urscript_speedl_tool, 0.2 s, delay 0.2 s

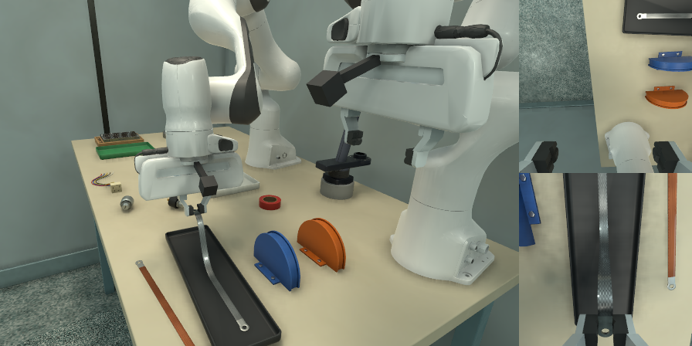R -117 294 595, 6 99 -13, -89 0 -46, 12. L 149 97 382, 0 100 0, -48 0 88, 80. Camera 404, 1 34 94, 100 -3 0

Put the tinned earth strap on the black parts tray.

speedl(in_tool([-0.091, -0.001, 0.097, 0.00, 0.00, 0.00]), a=5) # right
rq_move(229) # right
speedl(in_tool([0.000, 0.000, 0.000, 0.00, 0.00, 0.00]), a=5) # left
rq_move(0) # left
